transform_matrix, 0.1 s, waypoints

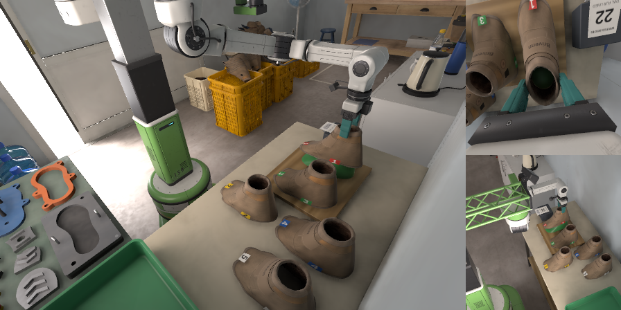R 761 298 210, -1 0 -100, -1 100 0, 60. Base. Camera 987 -451 701, -58 51 -63, 71 70 -9
matrix: -1.000 -0.013 -0.008 0.761 -0.013 1.000 -0.001 0.298 0.008 -0.001 -1.000 0.210; gripper: 0.060
base: 0.000 0.000 0.000

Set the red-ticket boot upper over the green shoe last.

matrix: -1.000 0.003 0.002 0.761 0.003 1.000 -0.003 0.297 -0.002 -0.003 -1.000 0.190; gripper: 0.058
